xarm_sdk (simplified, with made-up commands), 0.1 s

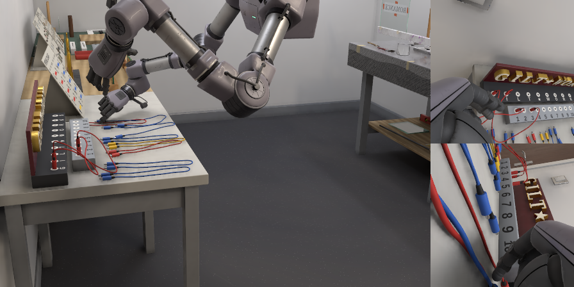R 559 -451 14, 74 0 -68, 23 94 25, 7, tips 12 32 123, 22 64 125, 5 43 75, -11 40 66, -27 38 59. L 498 249 368, -33 -83 -46, -84 3 55, 96, tips 15 12 123, 26 -105 124, 5 -106 125, -16 -106 122, -40 -102 103. Base. Camera 499 1647 648, -17 -93 -34, -98 18 0
right.set_servo_cartesian([558.7, -450.6, 13.8, 159.6, 43.8, 152.0])
right.set_gripper_position(62)
right.move_thumb(11.7, 31.9, 123.4)
right.move_index(22.0, 64.4, 125.4)
right.move_middle(5.0, 43.4, 74.6)
right.move_ring(-11.3, 40.0, 66.0)
right.move_little(-27.0, 37.5, 59.2)
left.set_servo_cartesian([497.8, 249.3, 368.3, 129.9, -44.4, -51.8])
left.set_gripper_position(850)
left.move_thumb(15.0, 12.0, 123.1)
left.move_index(25.9, -105.4, 124.4)
left.move_middle(5.0, -106.2, 125.3)
left.move_ring(-16.1, -106.3, 121.7)
left.move_little(-39.7, -102.1, 103.2)
base.move(0.0, 0.0, 0.0)

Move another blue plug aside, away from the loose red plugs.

right.set_servo_cartesian([558.3, -448.4, 9.9, 159.4, 43.4, 151.9])
right.set_gripper_position(103)
right.move_thumb(16.7, 26.9, 124.4)
right.move_index(22.2, 64.6, 125.6)
right.move_middle(5.0, 43.4, 74.7)
right.move_ring(-11.5, 39.9, 66.1)
right.move_little(-27.3, 37.5, 58.5)
left.set_servo_cartesian([497.6, 250.0, 368.4, 129.9, -44.3, -51.8])
base.move(0.1, 0.0, 0.0)
